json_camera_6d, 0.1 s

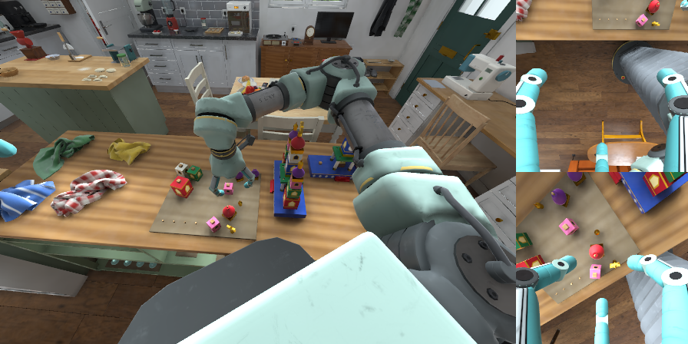R -79 31 531, 0 55 84, 32 79 -52, 74, tips 0 -44 146, 39 22 147, -39 23 147. L -384 -2 182, 0 65 76, 90 -33 28, 142, tips 0 82 147, 71 -41 147, -71 -41 147. Base. Head -26 49. Camera 670, 0 -65 -76
{"right": {"position": [-0.079, 0.031, 0.531], "rotation": [0.948, -0.268, 0.170, 0.317, 0.794, -0.519], "gripper": 0.074, "thumb": [0.000, -0.044, 0.146], "index": [0.039, 0.022, 0.147], "middle": [-0.039, 0.023, 0.147]}, "left": {"position": [-0.384, -0.002, 0.182], "rotation": [-0.438, -0.684, 0.584, 0.899, -0.333, 0.284], "gripper": 0.142, "thumb": [0.000, 0.082, 0.147], "index": [0.071, -0.041, 0.147], "middle": [-0.071, -0.041, 0.147]}, "base": [0.000, 0.000, 0.000], "head": [-0.452, 0.862]}

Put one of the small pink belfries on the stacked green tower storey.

{"right": {"position": [-0.116, 0.076, 0.555], "rotation": [0.878, -0.389, 0.280, 0.478, 0.743, -0.468], "gripper": 0.073, "thumb": [0.000, -0.045, 0.147], "index": [0.039, 0.022, 0.147], "middle": [-0.039, 0.023, 0.147]}, "left": {"position": [-0.385, -0.002, 0.182], "rotation": [-0.438, -0.684, 0.584, 0.899, -0.333, 0.284], "gripper": 0.142, "thumb": [0.000, 0.082, 0.147], "index": [0.071, -0.041, 0.147], "middle": [-0.071, -0.041, 0.147]}, "base": [0.000, 0.000, 0.000], "head": [-0.450, 0.862]}
